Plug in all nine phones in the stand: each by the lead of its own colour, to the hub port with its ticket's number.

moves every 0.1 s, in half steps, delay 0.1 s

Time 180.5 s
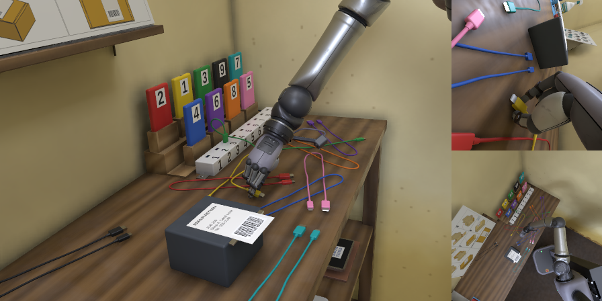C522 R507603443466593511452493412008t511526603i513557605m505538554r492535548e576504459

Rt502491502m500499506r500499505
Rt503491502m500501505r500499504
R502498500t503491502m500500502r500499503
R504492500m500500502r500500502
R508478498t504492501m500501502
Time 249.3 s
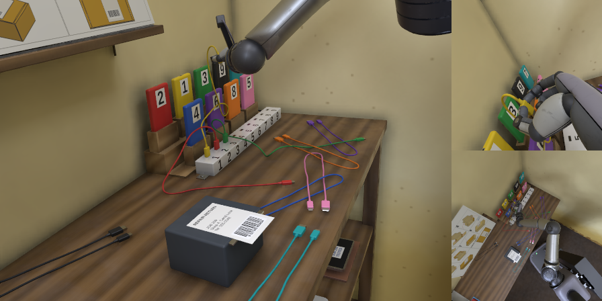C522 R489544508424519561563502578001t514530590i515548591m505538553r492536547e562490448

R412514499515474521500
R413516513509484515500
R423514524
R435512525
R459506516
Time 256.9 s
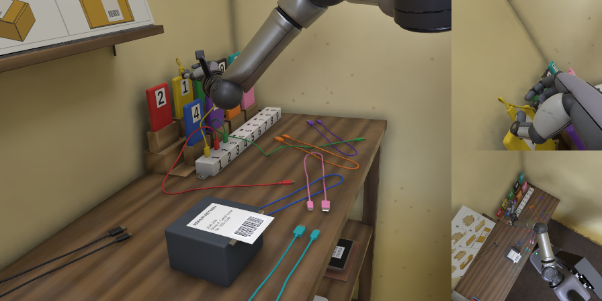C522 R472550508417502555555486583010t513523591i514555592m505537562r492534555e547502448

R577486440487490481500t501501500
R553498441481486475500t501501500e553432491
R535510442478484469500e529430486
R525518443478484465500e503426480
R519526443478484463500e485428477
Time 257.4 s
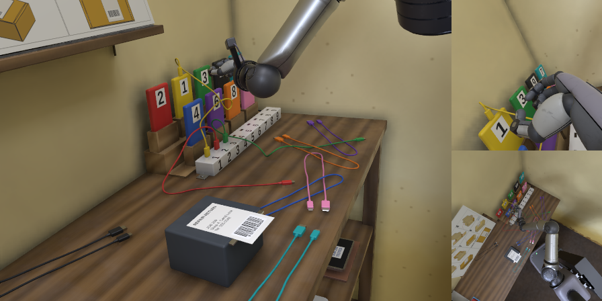C522 R489548496414517549547487587009t514524591i514555592m505537563r492534555e561489448

R517530445478484463500e475432475
R517534445478484463500e475442475
R517534447478484463500e471446472
R519536447480484461500e465450472
R521536447482484461500e465458474
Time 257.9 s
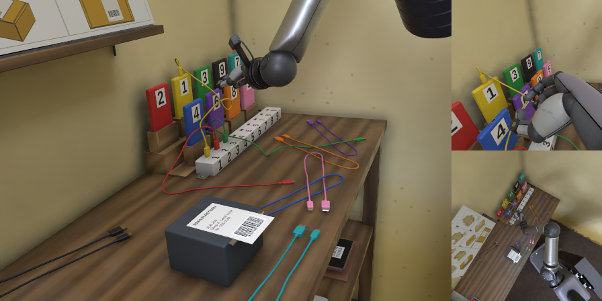C522 R493556485418546534534491594008t514524591i514555592m505537563r492534555e558476443

R523538447482484459500
R525540447484486459500
R527540449484486459500
R529540449486486459500
R531540452486486459500
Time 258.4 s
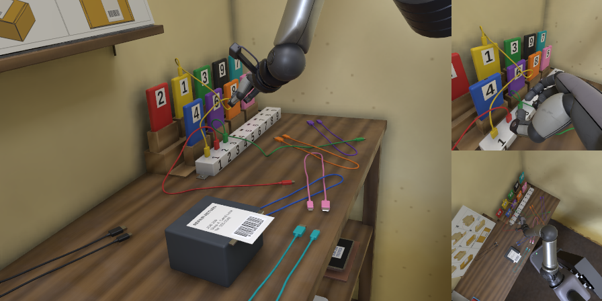C522 R498565474432571519522494597008t514524591i514555592m505537563r492534555e552469438

R535542452488484457500
R539544454490486457500
R543546454490486457500
R544548456492486458500
R548550457492486458500e443508485
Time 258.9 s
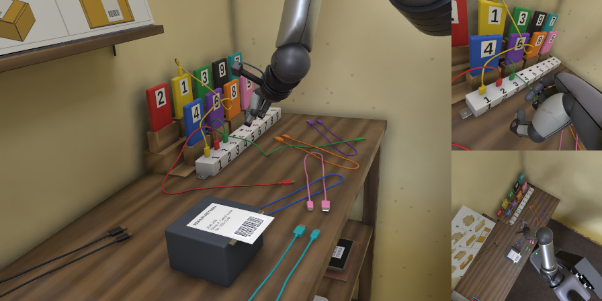C522 R505573465452587508512497599008t514524591i514555592m505537563r492534555e545466435

R550552459494486456500e443516487
R552556461496486456500e446528495
R552562463498488456500
R552570467498488460500
R548576473500490464500
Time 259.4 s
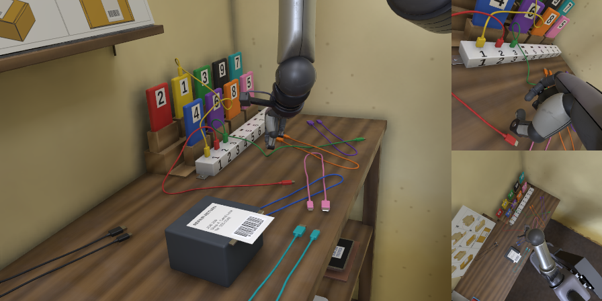C522 R517586456483599500500500600008t514524591i514555592m505537563r492534555e534470433

R533574482499492474500
R519566487
R506544494
hold
hold
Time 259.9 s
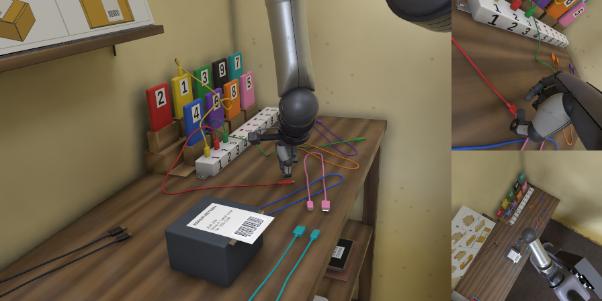C522 R524600453500600499495501600008t514524591i514555592m505537563r492534555e526483435

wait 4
R500500498
R500500500
hold
hold
hold
R500510498502500500500
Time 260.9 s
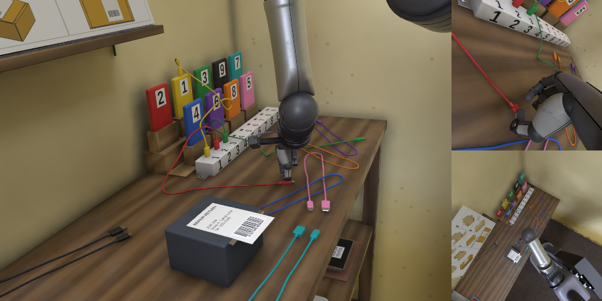C522 R524601453500600499495501600008t514524591i514555592m505537563r492534555e525484435

R500522498
R500528498
R500524498
R500516498
R502512498
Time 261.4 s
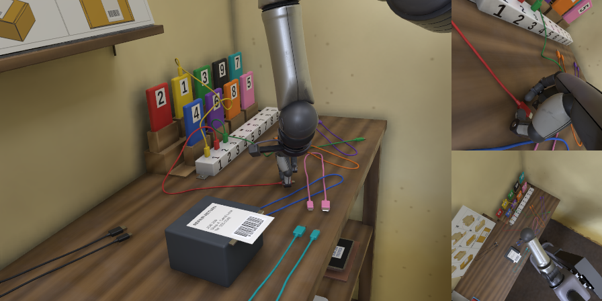C522 R524605453500600500495500600008t514524591i514555592m505537563r492534555e524488436

hold
hold
R500502498500502500500
Rt500502499i500498499m500500499r500500499
Rt500503499i500497499m500500497r500500497
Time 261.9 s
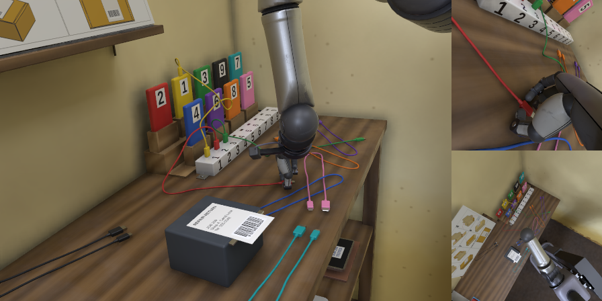C522 R524606453500600500496500600008t515525590i515554591m505537563r492534555e523489436

hold
R500494496i500498500m500500497
R500488496t500502500i500498500m500500497r500500498
R500478498r500500498
R500472498t500502500i500498500m500500497r500500498
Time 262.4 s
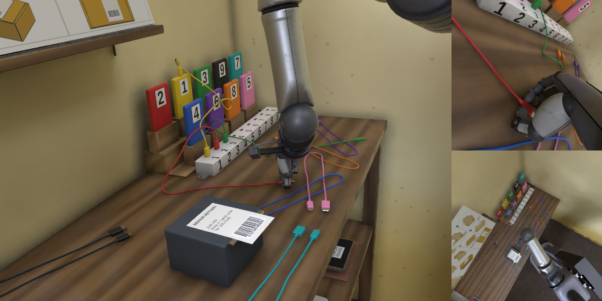C522 R524606453500600500496500600003t515528589i515551590m505537558r492534552e523489436

R502466498i500498500r500500498
R502462498t500503499i500497499m500500498e510464493
R502470498m500501498r500501498e506472492
hold
hold
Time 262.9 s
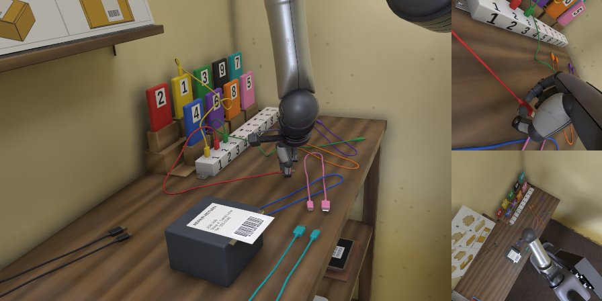C522 R524600453500600500496500600002t515529590i515550591m505537554r492535549e526483435

Rr500501499
hold
hold
R492470500500500504500t501506498i501494498m500499501r500500501
R482440501499502510500t501511495i502490495
R460418504501506522500t501512494i502488494m500500499r499500500
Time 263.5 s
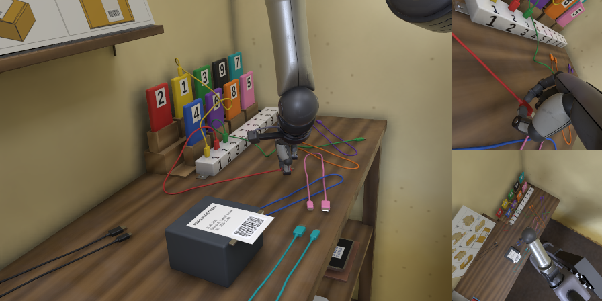C522 R523597453499600500496500600002t515529590i515550591m505537554r492536548e526481435

R444414507500512534500t502513493
R429420510500514542500r500501499e551440489
R425426514502516544500i503487493
R427432516502514544500r500500499
R429436516504516544500
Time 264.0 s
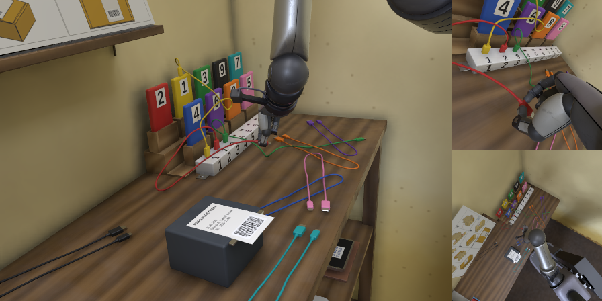C522 R510581455475597501505500600002t515529590i515550591m505538553r491536548e536468432

R433440518506514544500
R435442521506516544500
R439446523508514544500
R441448523508516544500
R445448523510516545500
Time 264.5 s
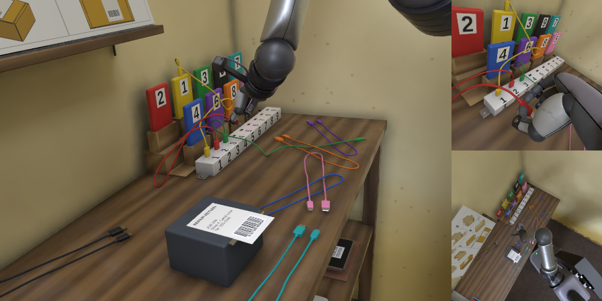C522 R496569460447585509516500599002t515529590i515550591m505538553r491536547e544465434

R449450525510516545500
R451452525512514545500e509520517
R452454527512514545500e505524518
R454456528514514543500
R456458530514516543500
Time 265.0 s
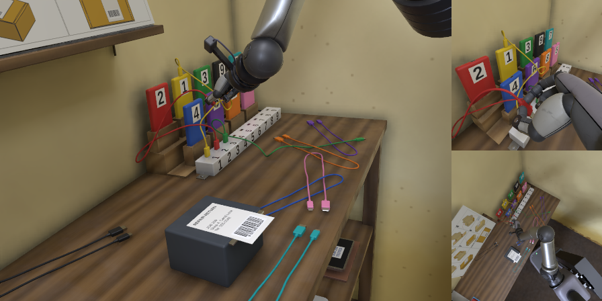C522 R485559466425563521526499596002t515529590i515549591m505538553r491536547e548468438

R460460530516516543500
R460462532516516543500
R460468534518516543500
R460472534518516541500
R460478536520516541500
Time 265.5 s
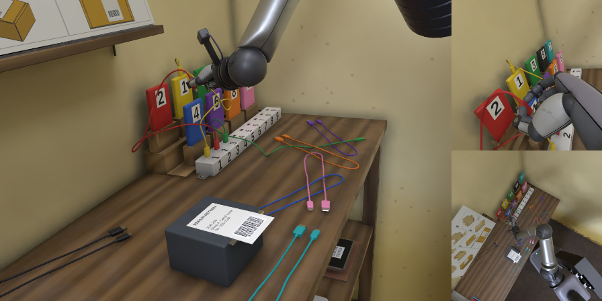C522 R476550473414536535537499593002t515529590i515549591m505538553r491536547e547476441

R458484536520516541500
R456490538522516541500
R452496537520514537500
R440498539515510527500
R430500538509506517500e445546487
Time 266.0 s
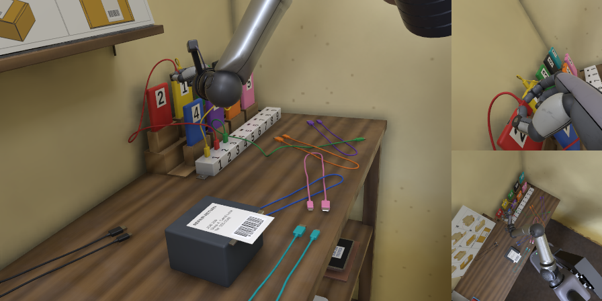C522 R467547482412506548548498588002t515529590i515549591m505538553r491536547e538487443

R430500534
R440502529
R461500518
hold
hold
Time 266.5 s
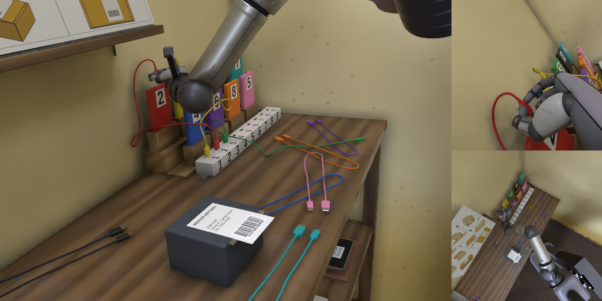C522 R454547489413500549549498587002t515529590i515549592m505538553r491536547e529495441

hold
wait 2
R500500496504504498500
R500504496506506498500
R500506494506506498500
R500506496
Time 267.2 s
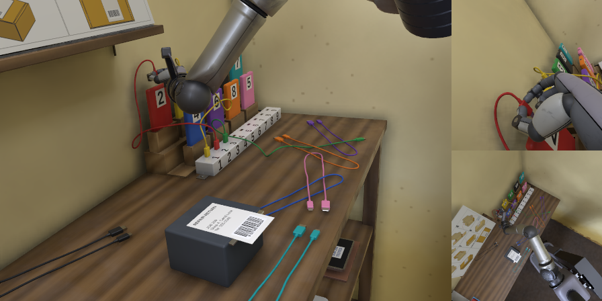C522 R454547489414500550550497586002t515529590i515549592m505538553r491536547e528496440

R500504496502502500500
R502504498
hold
R500504498
hold
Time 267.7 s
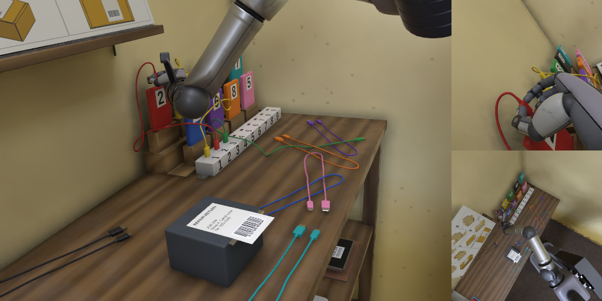C522 R454549489415499552552495585002t515529590i515549592m505538553r491536547e527497440

R500504498
Rt501513494i503487492m500500499
hold
hold
hold
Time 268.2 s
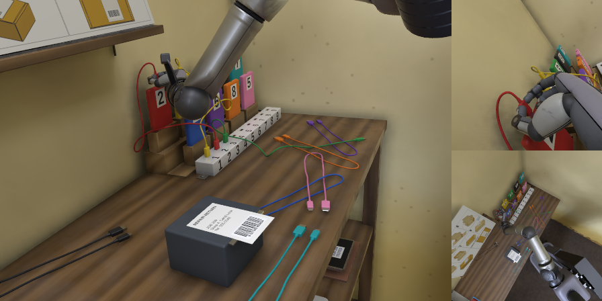C522 R454549489415499552552495585002t516529591i515549592m505538553r491536547e527498440

R498502496502500498500t500515491i503485489
R498504496504498496500t502520487i505481485
R496506494508498494500t502521486
R498508496510498495500t501522486i504480484
R496510496508500494500
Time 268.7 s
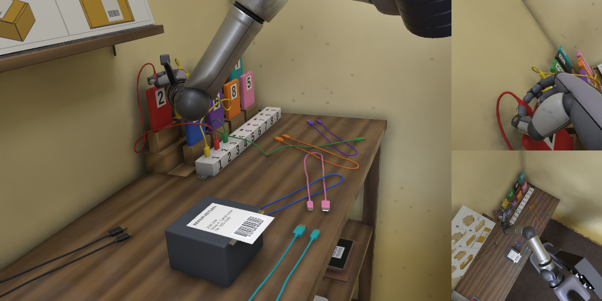C522 R454549489414499552552493585001t516529591i515549591m505538552r491536547e526498440

R498512496506500494500
hold
hold
R498508498
hold
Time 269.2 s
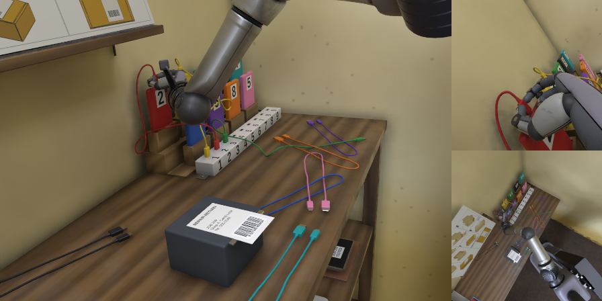C522 R454550488414499552551487585001t516530591i516549591m505538552r491536547e525499439

hold
hold
hold
hold
hold
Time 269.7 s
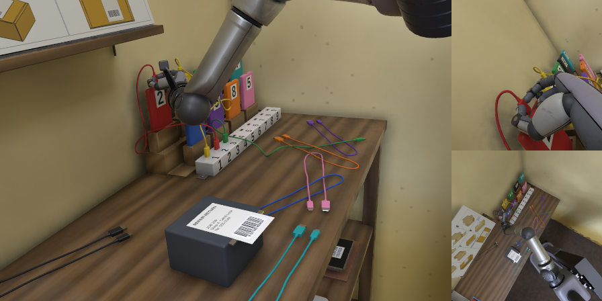C522 R454550488414499552551487585001t516530591i516549591m505538552r491536547e525499439

hold
hold
hold
R500506498496498498500
R500508498492496498500
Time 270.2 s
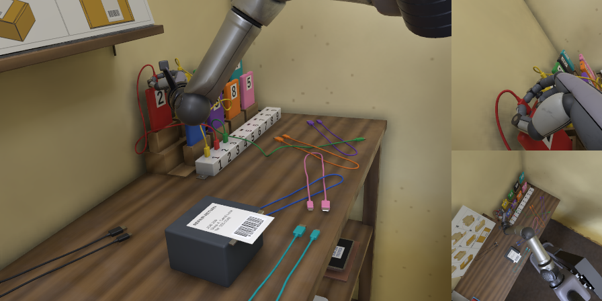C522 R454550488414499552551487585001t516530591i516549591m505538552r491536547e525499439

R500512500488496497500
R500514500488496495500
R498516500488496493500
R496512500488498491500
hold
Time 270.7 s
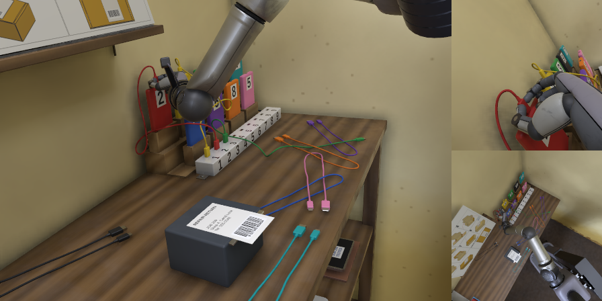C522 R454551488413504550549491587001t517530591i516549591m505538552r491536547e526498440

R498510498
R498512498504498502500
R498512496512498509500
R498512496514500509500
R498512496508500506500
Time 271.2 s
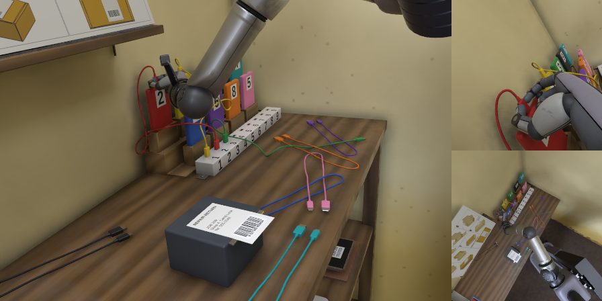C522 R454551488413506549549492587001t517530591i516550591m505538552r491536547e527498440

R498512498500500500500
R498510498494498494500
R498510498492498494500
hold
hold
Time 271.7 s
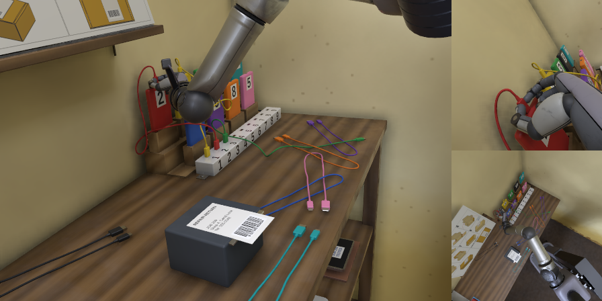C522 R454552488413503549549491587001t517530591i516549591m505538552r491536547e526498440

hold
hold
hold
hold
hold
hold
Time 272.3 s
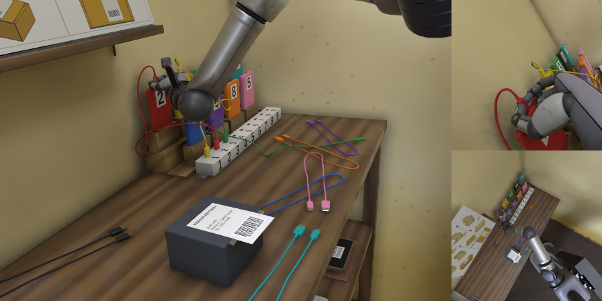C522 R454552488413504549548492587001t517530591i516549591m505538552r491536547e526498440

hold
hold
hold
hold
hold
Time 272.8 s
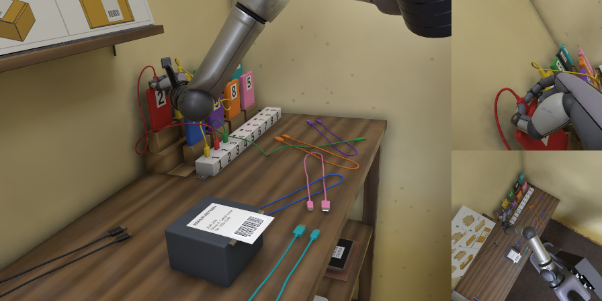C522 R454552488413504549548492587000t517531591i516549591m505538552r491536547e526498440

R498502498t499516489i503483488
R500496500t499507496i501493496
Rt500499500i500501500
R502494498500500500500t500498500i500502500
R512494493t500497500i500503500
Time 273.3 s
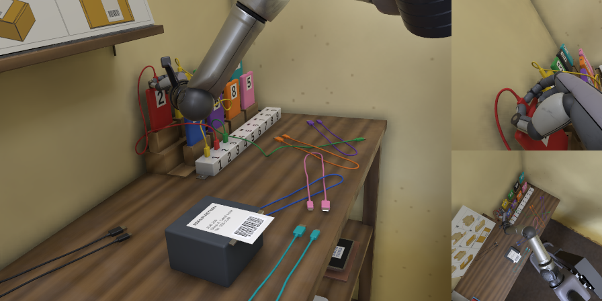C522 R454552489413505549548492587001t517530590i516550591m505538552r491536547e527498440

R523490485t500496500i500504500
R541490478t498495500i499504500m500499504r500499503
R556492469m500498506r500499504e524472507
R574494462t498498500m500499507r500500505e528468508
R587494453m500500505r500499505e530464506
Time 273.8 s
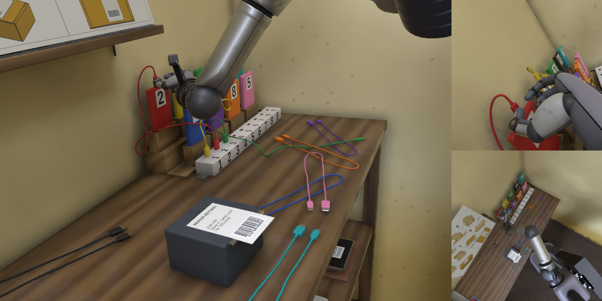C522 R459551486413505549548492587009t516524591i515555591m505536556r491535549e530494441

R599494447t499500500m500501504
R605492444r501499503
R607492444
R603494445r500500501
R591496451
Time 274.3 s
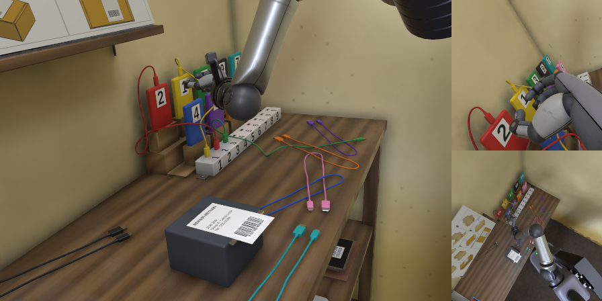C522 R479550476413505549548492587010t515523591i515556591m505537562r492534555e538487443

R576498458e510484499
R552498471
hold
hold
hold
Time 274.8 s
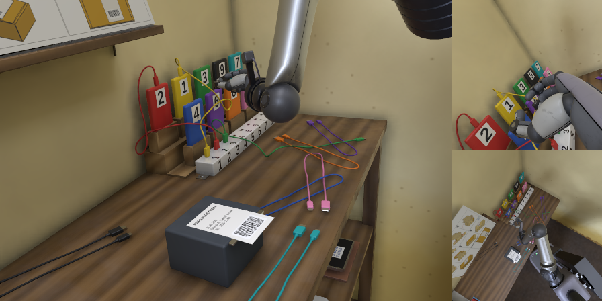C522 R493549469413505549548492587010t515523591i515556591m505537562r491534555e541483443

hold
Rt500499501i500501502
Rt500494507i498508509
Rt500482513i498520513
R500498498t500475512i499527510
Rt500474505i500523503
Rt498483500
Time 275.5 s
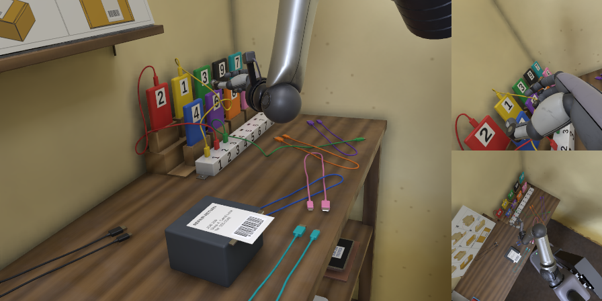C522 R493549469413505549548492587036t515507603i512576605m505537562r491534555e541484443

Ri500505499
Rt498496500
hold
Rt500499500
R504500500498502498500t500510501i500496501
R518508507493510488500t500516501i500489501
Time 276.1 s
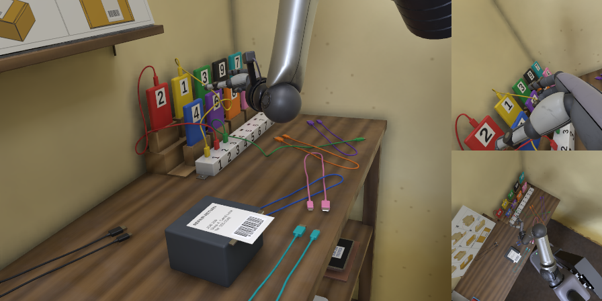C522 R493549469413505549548492587060t513490603i513589604m505537562r491534555e541483443

R533516516485516477500t500515501i500489501
R545522522480522469500t500512500i500487500
R553522525476524467500t500513500i500487500
R555522523474524467500t500513500i500488500
R555520521472524466500t500512500i500488500
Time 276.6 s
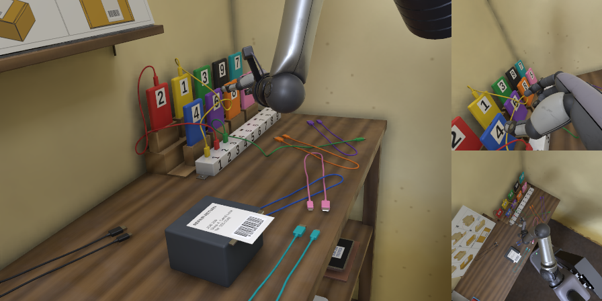C522 R501554473422525557557493581028t513512605i513569605m505537562r491534555e545480443

R555520517470524468500t500508500i500488500
R555520513470524468500t500502499i500494499
R558518509470524470500t501516495i502482495m500500498r500500498
R558518507468526470500t500503499i500496499m500500501r501500500e523468487
R558516503467526472500t501515496i502486496m500500499r500500499
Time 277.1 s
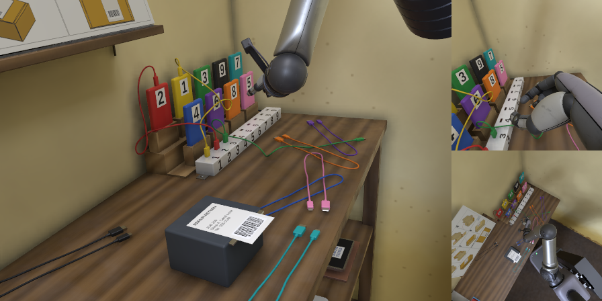C522 R513559477441553561569494572003t513527603i514550603m505537561r491534554e552473441

R556518497465526472500t500494502i499507502m500500501r500500501
R556518493465524474500t501506499i501495499m500500499r500500499e499466478
R557518487465524476500t499491503i498509503m500500501r500500501e491466475
R555516483465526478500i499506502e483466473
R553516479463526478500e479468475
